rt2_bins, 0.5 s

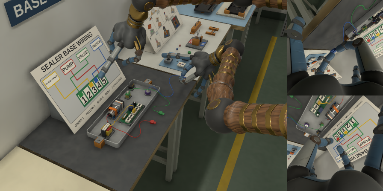R 870 -62 245, 38 1 -93, 93 2 38, 23, tips 0 -21 179, 146 0 158, 0 21 179, -146 0 158. L 696 -294 64, 73 10 -67, -14 99 0, 13, tips 0 17 162, 121 0 174, 0 -15 161, -132 0 169. Base. Camera 321 750 873, 37 -67 -64, -88 -48 -1

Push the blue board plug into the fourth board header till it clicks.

0 128 128 128 128 128 128 225 128 128 128 128 128 128 128 128 128 128 128 128 130 174 189 139 50 116 255 128 126 127 123 128 131 128 131 126 131 128 130 128 128 128
